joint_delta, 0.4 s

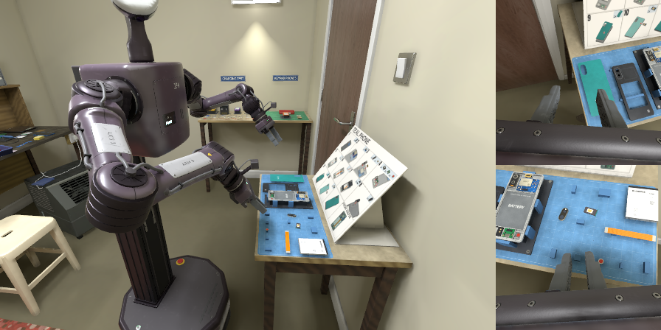R joints 64 44 -94 124 -43 -55 -62, 437 -38 73, 58 25 -78, 41 -91 1, 18. L joints -35 55 43 131 -68 -24 -93, 432 376 167, 63 -9 -77, -14 -99 0, 50. Torso joints 731. Base. Camera 559 -687 535, -23 88 -42, 97 24 -2

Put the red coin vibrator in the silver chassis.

R514609466513596607360500 L501501499498501500500500 B500500500
